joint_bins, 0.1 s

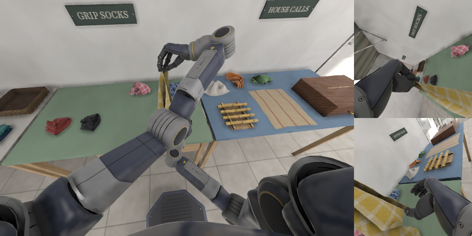R joints 0 1 -45 92 -75 -70 163, 510 -74 954, 94 24 -26, 24 -97 -1, 44, tips 15 17 125, 21 76 125, 4 77 126, -12 77 121, -28 79 109. L joints -46 86 4 27 -79 -113 45, 572 -13 1229, -1 62 -78, -72 -55 -42, 0, tips 12 -46 123, 21 -50 126, 4 -52 126, -13 -47 122, -28 -49 109. Torso joints 639. Base. Camera 108 -10 1493, 61 -7 -79, -12 -99 0

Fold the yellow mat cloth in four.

129 127 129 129 126 131 128 119 128 128 128 128 128 128 128 128 128 128 128 128 128 128 128 128 128 128 128 128 128 128 0 128 128 128 128 128 128 128 128 128 128 128 128 128 128 128 128 128 128 128
